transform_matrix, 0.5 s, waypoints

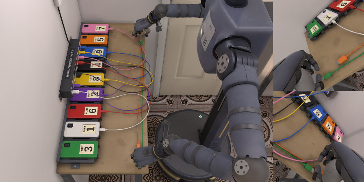R 369 -374 48, 0 -15 -99, 100 4 0, 1, tips 18 35 106, 18 59 108, 6 43 74, -10 40 66, -21 39 60. L 369 374 44, 0 0 -100, -100 0 0, 1, tips 17 -35 106, 18 -59 108, 6 -43 74, -10 -40 66, -21 -39 60. Base. Camera 398 789 1144, 0 -58 -82, -100 0 0
right matrix: -0.042 0.999 0.003 0.369 0.988 0.042 -0.146 -0.374 -0.146 -0.003 -0.989 0.048; gripper: 0.001; thumb: 0.018 0.035 0.106; index: 0.018 0.059 0.108; middle: 0.006 0.043 0.074; ring: -0.010 0.040 0.066; little: -0.021 0.039 0.060
left matrix: -0.004 -1.000 -0.002 0.369 -1.000 0.004 0.000 0.374 0.000 0.002 -1.000 0.044; gripper: 0.001; thumb: 0.017 -0.035 0.106; index: 0.018 -0.059 0.108; middle: 0.006 -0.043 0.074; ring: -0.010 -0.040 0.066; little: -0.021 -0.039 0.060
base: 0.000 0.000 0.000

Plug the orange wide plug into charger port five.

right matrix: -0.076 0.997 -0.003 0.385 0.997 0.076 -0.003 -0.447 -0.002 -0.003 -1.000 0.044; ring: -0.010 0.041 0.066
left matrix: 0.064 -0.998 -0.012 0.387 -0.986 -0.065 0.156 0.303 -0.157 0.002 -0.988 0.045; middle: 0.006 -0.044 0.074; ring: -0.010 -0.041 0.065
